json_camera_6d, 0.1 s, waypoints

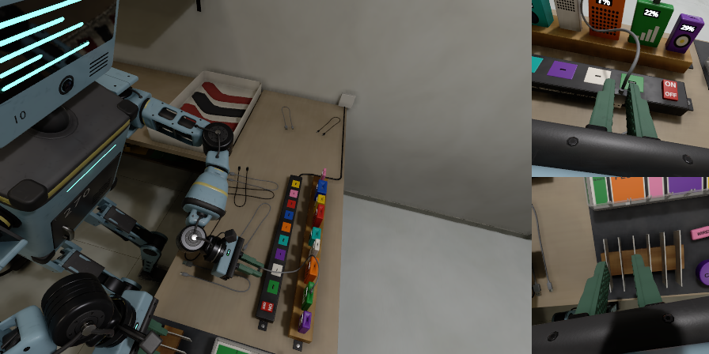R -216 326 487, 22 69 69, -14 72 -68, 26. L -22 264 704, 84 48 26, -23 74 -63, 14. Base. Camera 767, 9 -67 -73
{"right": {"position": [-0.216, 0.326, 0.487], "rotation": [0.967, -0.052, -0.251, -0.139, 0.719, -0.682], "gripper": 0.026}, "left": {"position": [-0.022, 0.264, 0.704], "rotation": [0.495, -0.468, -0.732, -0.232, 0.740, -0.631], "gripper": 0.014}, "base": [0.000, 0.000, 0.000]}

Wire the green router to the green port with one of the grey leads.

{"right": {"position": [-0.215, 0.325, 0.487], "rotation": [0.964, -0.056, -0.259, -0.141, 0.720, -0.680], "gripper": 0.026}, "left": {"position": [0.012, 0.291, 0.694], "rotation": [0.481, -0.414, -0.773, -0.246, 0.782, -0.572], "gripper": 0.000}, "base": [0.000, 0.000, 0.000]}
